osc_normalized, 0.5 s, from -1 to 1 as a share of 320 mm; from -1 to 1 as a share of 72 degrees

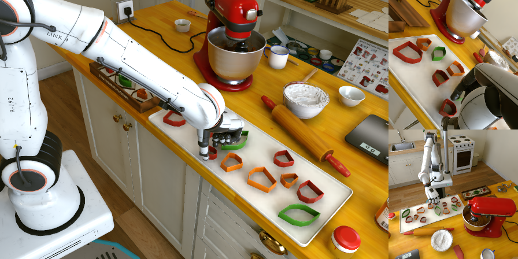R 524 -84 946, 0 0 -100, 91 41 0, 25, tips 21 34 177, 21 99 178, 9 62 105, -14 57 94, -30 56 84. Base. Camera 39 -600 1649, 47 58 -67, 81 -58 6

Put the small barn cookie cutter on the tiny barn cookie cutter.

[0.000, -0.002, -0.009, 0.000, 0.000, 0.000, 0.70, 0.002, 0.014, 0.000, 0.001, -0.011, 0.000, 0.000, 0.000, 0.000, 0.000, 0.000, 0.000, 0.000, 0.000, 0.000, 0.000, 0.000, 0.000]
